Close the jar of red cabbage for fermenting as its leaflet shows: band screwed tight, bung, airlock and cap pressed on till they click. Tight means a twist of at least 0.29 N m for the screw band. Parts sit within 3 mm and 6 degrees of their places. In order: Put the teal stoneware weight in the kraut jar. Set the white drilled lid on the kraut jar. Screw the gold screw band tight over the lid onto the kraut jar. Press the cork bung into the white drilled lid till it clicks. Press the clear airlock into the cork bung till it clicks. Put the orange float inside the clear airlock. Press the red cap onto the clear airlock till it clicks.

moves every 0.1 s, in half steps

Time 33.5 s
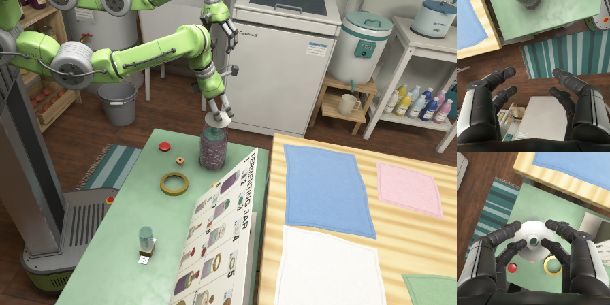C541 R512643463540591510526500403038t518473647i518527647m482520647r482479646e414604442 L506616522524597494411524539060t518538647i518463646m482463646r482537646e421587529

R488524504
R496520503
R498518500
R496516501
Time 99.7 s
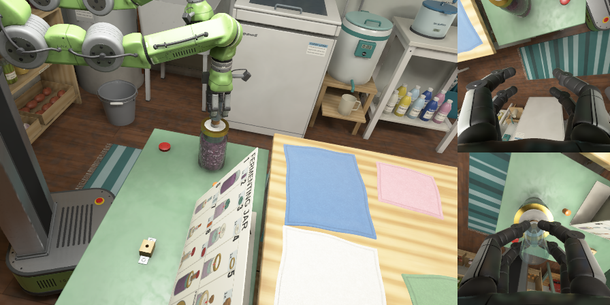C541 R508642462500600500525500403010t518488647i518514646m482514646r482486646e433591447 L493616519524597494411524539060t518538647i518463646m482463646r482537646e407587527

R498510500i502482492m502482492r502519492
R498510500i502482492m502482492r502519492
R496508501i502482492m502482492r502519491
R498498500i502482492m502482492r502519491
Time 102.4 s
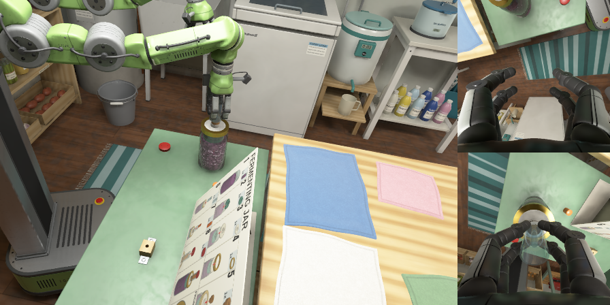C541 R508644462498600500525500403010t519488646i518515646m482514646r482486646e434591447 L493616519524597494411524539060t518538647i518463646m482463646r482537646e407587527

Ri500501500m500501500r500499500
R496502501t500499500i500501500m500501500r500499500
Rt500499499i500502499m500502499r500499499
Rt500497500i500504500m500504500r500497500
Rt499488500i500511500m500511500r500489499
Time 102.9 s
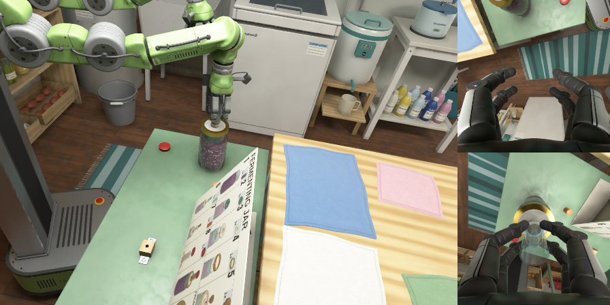C541 R508644462497600500525501403017t519485646i518518646m482517646r482483646e434591447 L493616519524597494411524539060t518538647i518463646m482463646r482537646e407587527

Rt499484501i500514501m500514501r500489500
Rt499490500i500508500m500508500r500493500
Rt500497500i500501500m500502500
Rt500501500i500498500
hold
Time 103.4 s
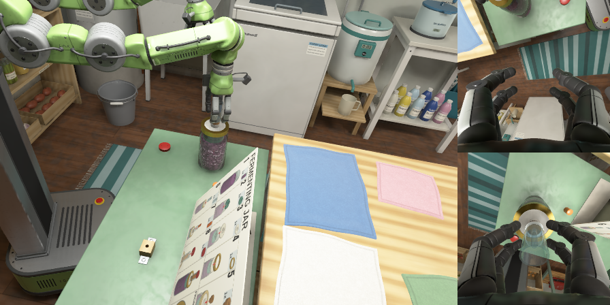C541 R508644462497600500525501403039t518472646i518528646m482528646r482474646e434591447 L493616519524597494411524539060t518538647i518463646m482463646r482537646e407587527

hold
R498474500t500498500i500502500m500501500r500497500
R498450500500504500500t500496500i500504500m500503500r500495500
R498432498499524496500t500497500
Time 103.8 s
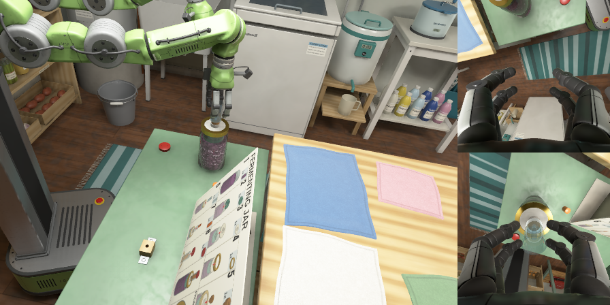C541 R508638462498600500522501403044t518470646i518530646m482529646r482470646e434588447 L493616519524597494411524539060t518538647i518463646m482463646r482537646e407587527

R495428493498550490500
R496432487502576486500
R498446478503592483500
R502470463507600481500
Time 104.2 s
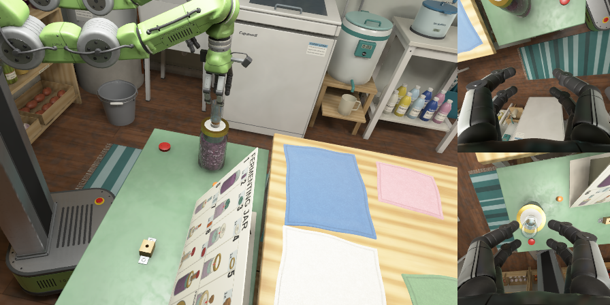C541 R508626459507600500474502403046t518469646i518531646m482530646r482469646e431588445 L493616519524597494411524539060t518538647i518463646m482463646r482537646e407587527

R504490453511600480500
R504510449515600481500
R504522451519598481500
R502530453523598480500
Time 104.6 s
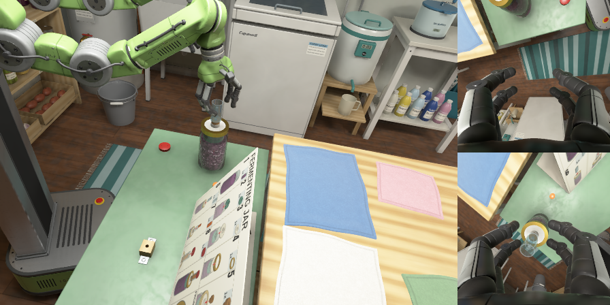C541 R510628447524597500414521454046t518469646i518531646m482531646r482469646e427599441 L493616519524597494411524539060t518538647i518463646m482463646r482537646e407587527

R503536457525594480500
R501552459524580484500
R502566461518560487500
R504586463511532492500
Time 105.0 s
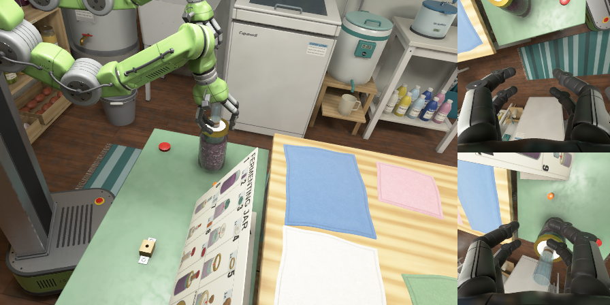C541 R512640439534594500406534507046t518469646i518531646m482531646r482469646e420612437 L493616519524597494411524539060t518538647i518463646m482463646r482537646e407587527

R505600467504512497500
R502608475
R499612482
R498610488
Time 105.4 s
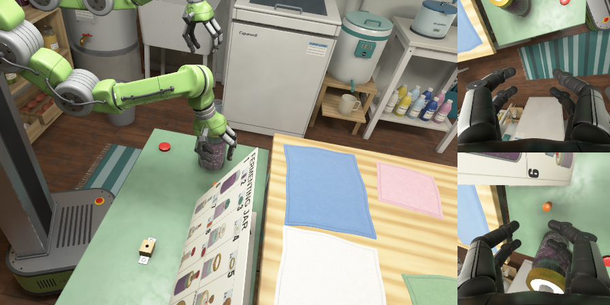C541 R513663433534594500406534510046t518469646i518531646m482531646r482469646e416619434 L493616519524597494411524539060t518538647i518463646m482463646r482537646e407587527

R497602494
R498578498
R496554501
R496528501
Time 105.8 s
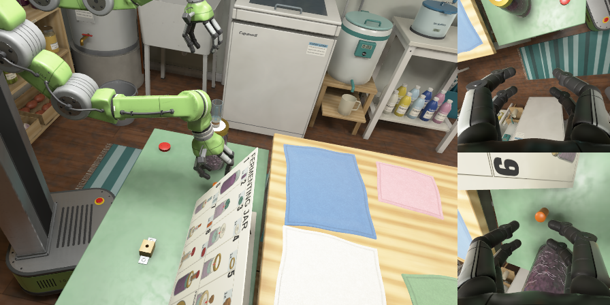C541 R513678433534594500406534509046t518469646i518531646m482531646r482469646e414622434 L493616519524597494411524539060t518538647i518463646m482463646r482537646e407587527

hold
hold
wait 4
R498498502
R500498502
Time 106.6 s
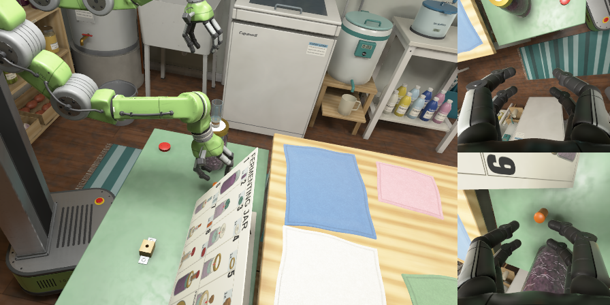C541 R513679433534594500407534509046t518469646i518531646m482531646r482469646e413622434 L493616519524597494411524539060t518538647i518463646m482463646r482537646e407587527

hold
hold
hold
R498500500499500504500t500505500i500496500m500495500r500504500
R500504502498500512500
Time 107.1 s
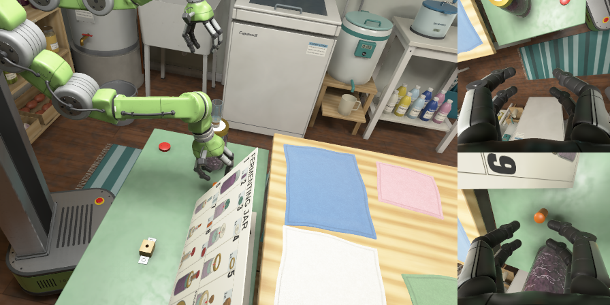C541 R513680433532595499406532509041t518472646i518529646m482528646r482471646e414621434 L493616519524597494411524539060t518538647i518463646m482463646r482537646e407587527

R502508502495500521500t500505500i500496500r500504500
R504512501494502527500t500503500i500496500m500497500r500504500
R504514501493502532500i500498500m500497500
R503514504493500534500t500506498i500491498m500490498r500509498
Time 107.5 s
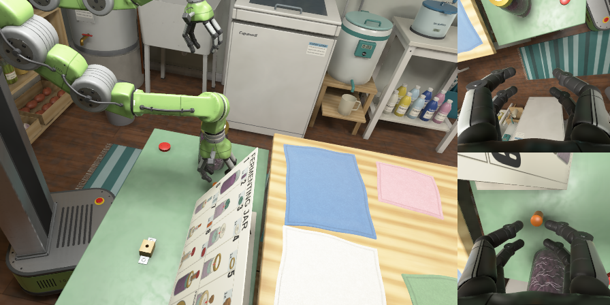C541 R514683433512599495401512509033t518476646i518525646m482524646r482475646e427614435 L493616519524597494411524539060t518538647i518463646m482463646r482537646e407587527

R501514504494500527500t500501500i500499500m500499500r500501500
R498516502495502521500t500499501i500500501
R496520501t500497501m500504501
R496520501r500499501
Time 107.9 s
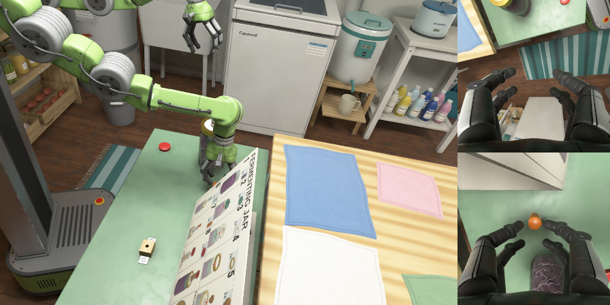C541 R514688433499600492400500509032t518476647i518524647m482523646r482476646e439605436 L493617519524597494411524539060t518538647i518463646m482463646r482537646e407587527

R494514501500500500500
hold
R498498500
hold
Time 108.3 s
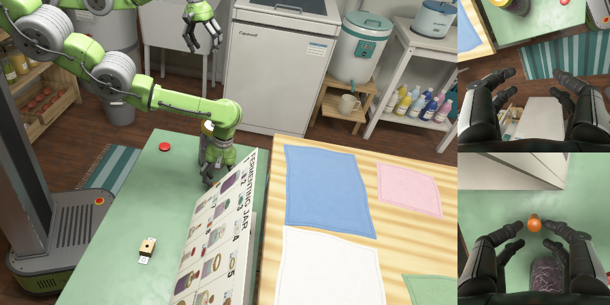C541 R514689433499600492400500509032t518476647i518524647m482524646r482476647e440604436 L493616519524597494411524539060t518538647i518463646m482463646r482537646e407587527

hold
hold
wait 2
R494496501
hold
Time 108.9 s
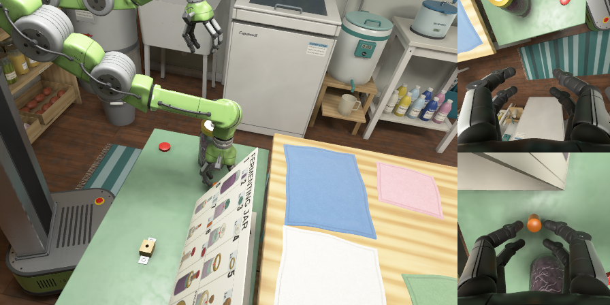C541 R513689433499600493400500509032t518476647i518524647m482524646r482476647e439604436 L493616519524597494411524539060t518538647i518463646m482463646r482537646e407587527

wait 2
Rt500503500i500497500m500498500r500503500
Rt500505500i500495500m500496500r500506500
Ri500495500m500496500
Rt500505500i500495500m500496500r500506500
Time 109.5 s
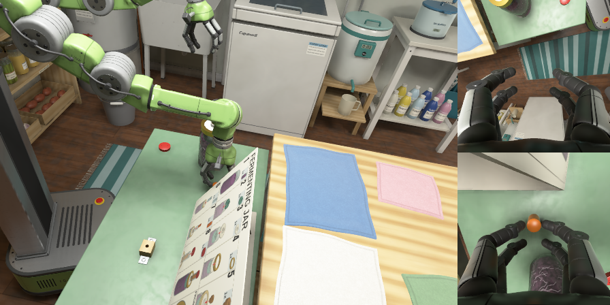C541 R513689433499600493400500509024t518480646i518520647m482521646r482480647e439605436 L493616519524597494411524539060t518538647i518463646m482463646r482537646e407587527

Rt500505500i500495500m500496500r500506500
Rt500505500i500495500m500496500r500506500
Rt500499500i500499500m500496500r500506500
Ri500500499m500496500r500506499
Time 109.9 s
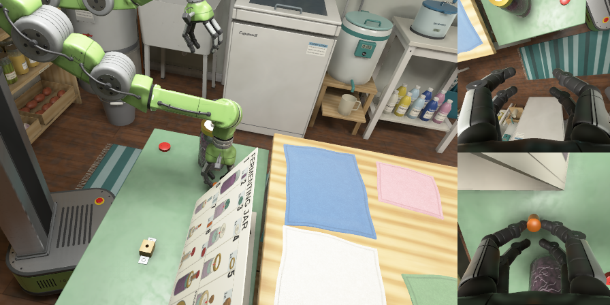C541 R513689433499600492400500509019t518483647i518518648m482516646r482487647e439605436 L493616519524597494411524539060t518538647i518463646m482463646r482537646e407587527

Rm500496500r500506499
Rm500495501r500505500
Rm500495500r500504500
Rt500501500m500495500r500504500
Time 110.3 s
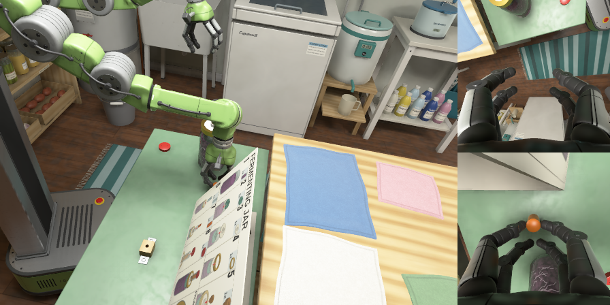C541 R513689433499600493400500509021t518481647i518519647m482511647r482493647e439605436 L493616519524597494411524539060t518538647i518463646m482463646r482537646e407587527

Rm500494500
Rm500497500r500501500
Rt500506498i500492497m500492496r500507496
Rt500511496i500484494m500486492r500515492
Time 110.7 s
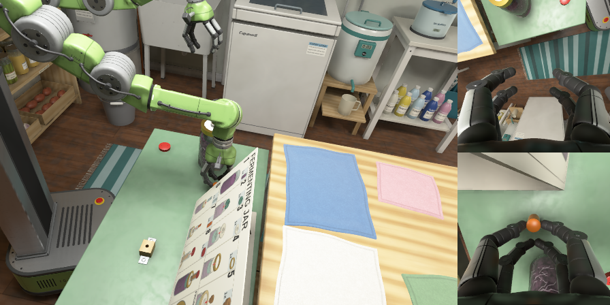C541 R513689433499600493400500509019t518482647i518518646m482507647r482495647e439605436 L493616519524597494411524539060t518538647i518463646m482463646r482537646e407587527

Rt500514494i500480492m500481489r500520489
Rm500482490r500519490
Rt500514494
Rt500513495
hold
R496494501
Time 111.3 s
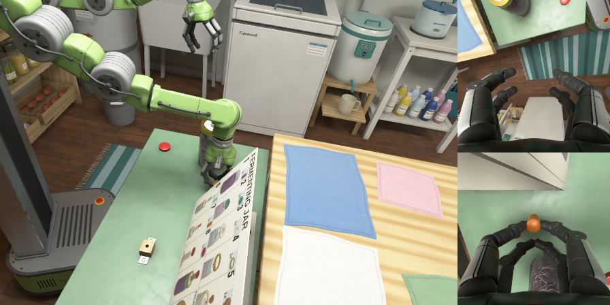C541 R513689433499600493400500509017t518484646i518517646m482507646r482496646e439605436 L493616519524597494411524539060t518538647i518463646m482463646r482537646e407587527

R496476501
R496454501500498500500
R496428503500496500500
R497410505500494500500
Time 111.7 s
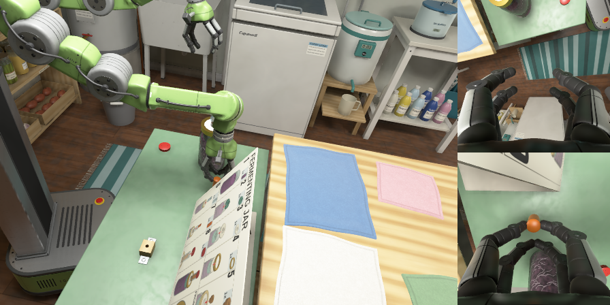C541 R513681433499600493400500508017t518484646i518517646m482507646r482496646e437606436 L493616519524597494411524539060t518538647i518463646m482463646r482537646e407587527

R499398506
R499396508498494502500
R502394512498494502500
R504394513500494502500
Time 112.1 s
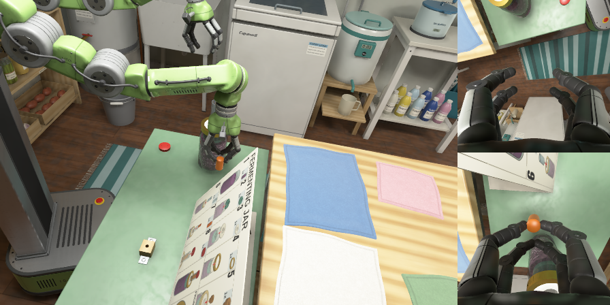C541 R514659434500600492400501504017t518484646i518517646m482507646r482496646e436602437 L493616519524597494411524539060t518538647i518463646m482463646r482537646e407587527

R507394519500494502500
R508396527498494502500
R512400537498494502500
R516406546500494502500
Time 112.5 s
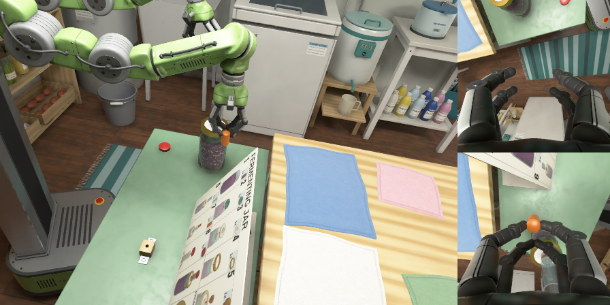C541 R516638439500600492400500500017t518484646i518517646m482507646r482496646e440592439 L493616519524597494411524539060t518538647i518463646m482463646r482537646e407587527

R514418563500494500500
R504430576500494500500
R481440582500494502500
R458444578500494500500
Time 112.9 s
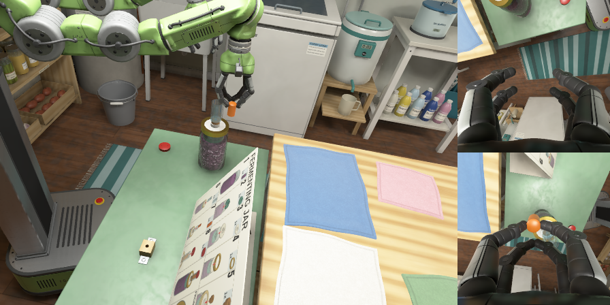C541 R517623454500600492400500495017t518484646i518517646m482507646r482496646e443581446 L493617519524597494411524539060t518538647i518463646m482463646r482537646e407587527

R445462570500496500500
R445480560500496500500
R462506539500496502500
R483526517
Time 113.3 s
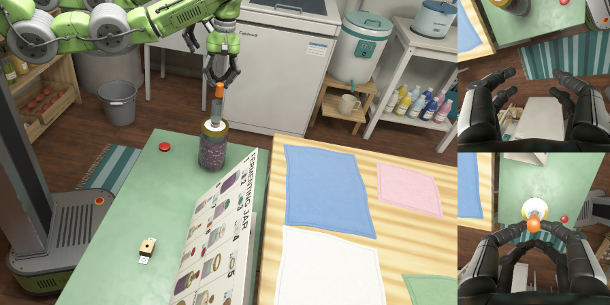C541 R508618466502600492400501492017t518484646i518517646m482507646r482496646e436581452 L493616519524597494411524539060t518538647i518463646m482463646r482537646e407587527

R494524503
hold
hold
hold
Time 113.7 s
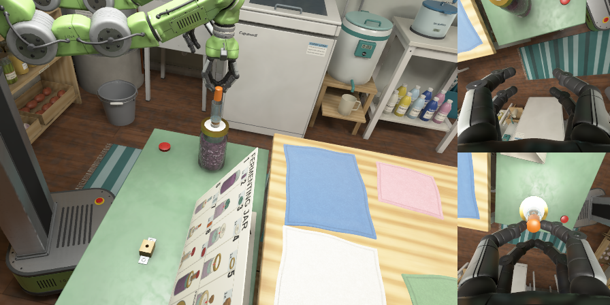C541 R507622467500600492400500492017t518484646i518517646m482507646r482496646e436583452 L494617519524597494411524539060t518538647i518463646m482463646r482537646e407587527

hold
hold
R498498500
hold
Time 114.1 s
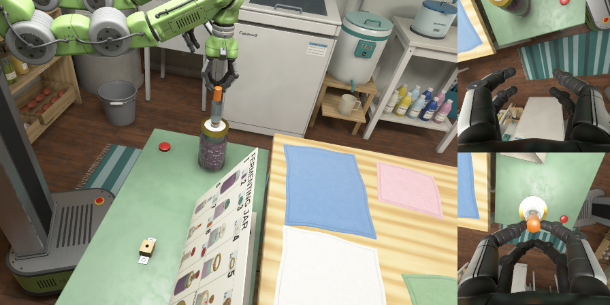C541 R507621467500600492400500492017t518484646i518517646m482507646r482496646e436583452 L493616519524597494411524539060t518538647i518463646m482463646r482537646e407587527

hold
hold
hold
hold
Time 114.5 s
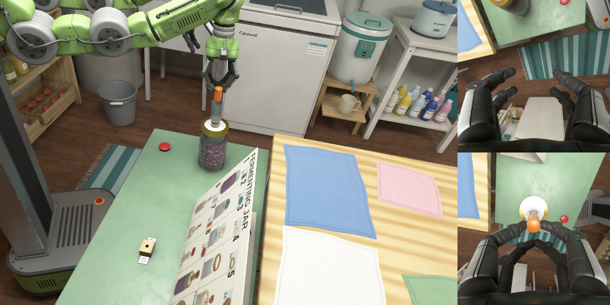C541 R507622467500600492400500492017t518484646i518517646m482507646r482496646e436583452 L493616519524597494411524539060t518538647i518463646m482463646r482537646e407587527

hold
hold
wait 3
R498500500
hold
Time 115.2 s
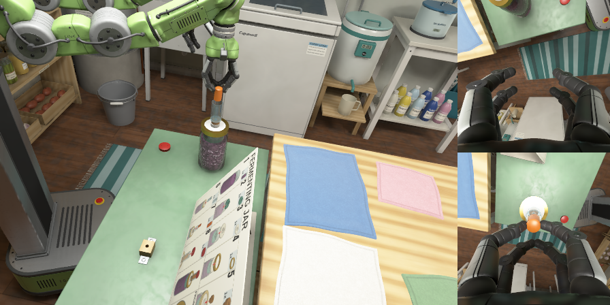C541 R507622467500600492400500492017t518484646i518517646m482507646r482496646e436583452 L493616519524597494411524539060t518538647i518463646m482463646r482537646e407587527

hold
hold
R498508498
R498520498
R498524500
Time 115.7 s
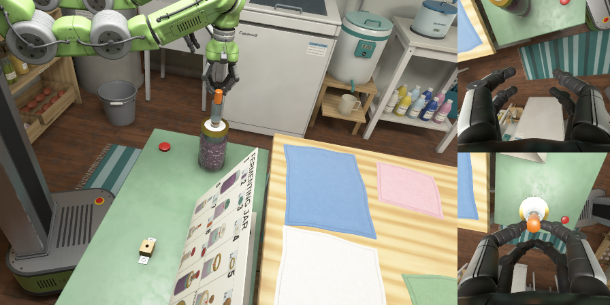C541 R508625466500600492400500492017t518484646i518517646m482507646r482496646e436585452 L493616519524597494411524539060t518538647i518463646m482463646r482537646e407587527

R498524500e500512500
R496524501e500510500
R496522501e498512500
R496512501
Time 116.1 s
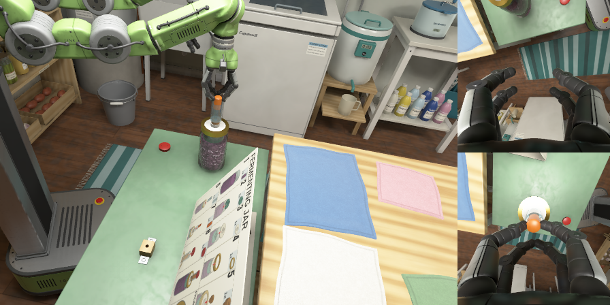C541 R508630467500600492400500492017t518484646i518517646m482507646r482496646e435588451 L493617519524597494411524539060t518538647i518463646m482463646r482537646e407587527

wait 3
Rt500507498i500490497m500491496r500510496
Rt500501500i500499500m500499500r500501500
Rt500499500i500501500m500501500r500499500
Rt500499500i500501500m500501500r500499500
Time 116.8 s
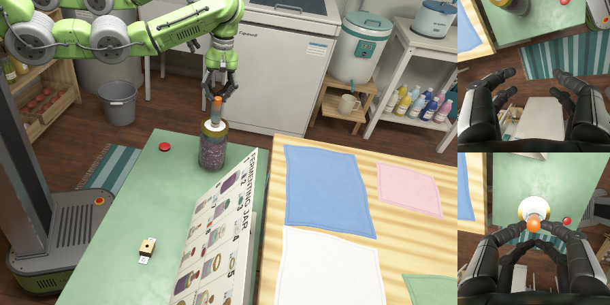C541 R508630467500600492400500492020t518482647i518518646m482508647r482495647e435588451 L493616519524597494411524539060t518538647i518463646m482463646r482537646e407587527

Rt500498499i500502499m500501499r500498499
Rt500497499i500502499m500502499r500498499
Rt500492500i500508500m500512500r500487500
Rt500494501i500507501m500514501r500483501
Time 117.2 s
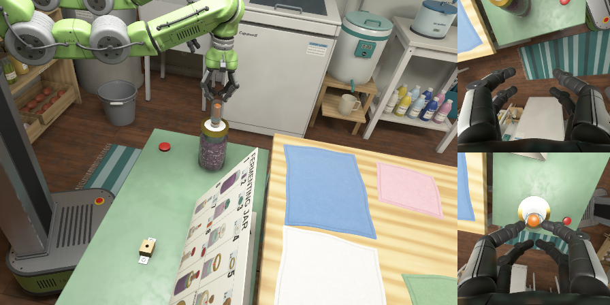C541 R508630467500600492400500492024t518479646i518520646m482510646r482492646e435588451 L493616519524597494411524539060t518538647i518463646m482463646r482537646e407587527

Rt500497501i500504501
Rt500501500i500500501m500506500
Ri500498500
hold
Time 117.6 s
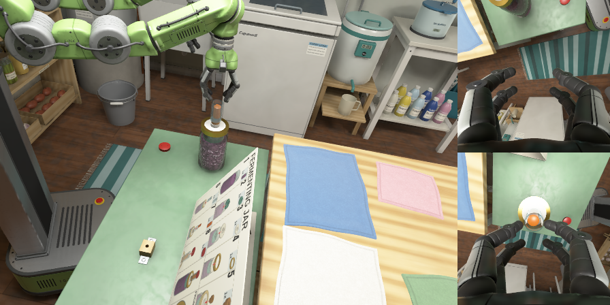C541 R508630467500600492400500492033t518476647i518525647m482523646r482477647e435588451 L493616519524597494411524539060t518538647i518463646m482463646r482537646e407587527

Ri500499500
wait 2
R494478501500486500500t500494500i500506500m500506500r500494500
R486462502500470502500t500489500i500511500m500512500r500488500
R459474509503450504500t500489500i500511500m500511500r500489500
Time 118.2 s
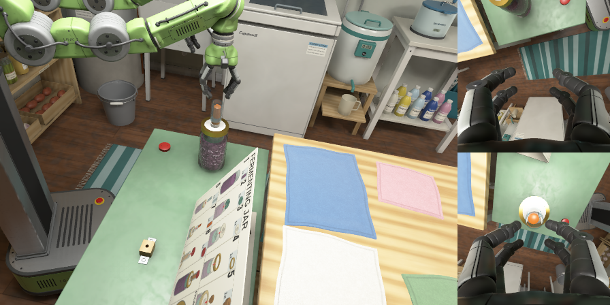C541 R507626467501600492402499482043t518470647i518529647m482529647r482471647e434585451 L493617519524597494411524539060t518538647i518463646m482463646r482537646e407587527

R432500515503432506500t500494500
R414528520503420506500
R411548523503416506500e423524490 Le504502501
R412562520503416506500
